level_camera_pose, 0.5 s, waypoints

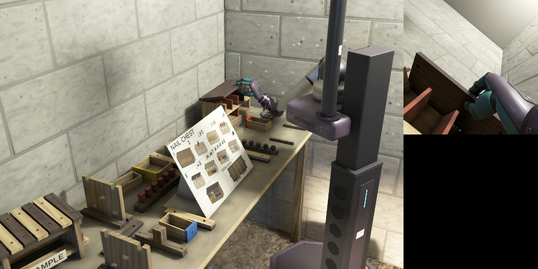R 155 721 2087, -91 -3 42, -4 -99 -16, 7, tips 14 33 123, 19 55 125, 4 54 125, -13 52 121, -28 53 109. Base. Camera 930, -1 43 90, 100 3 0
R539680772409497542496401484007t500500500i500500500m500500500r500500500l500500500 B500500500

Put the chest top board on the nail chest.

R541681771410495542498401483000t497515495i501490496m500499499r501496499l500499500
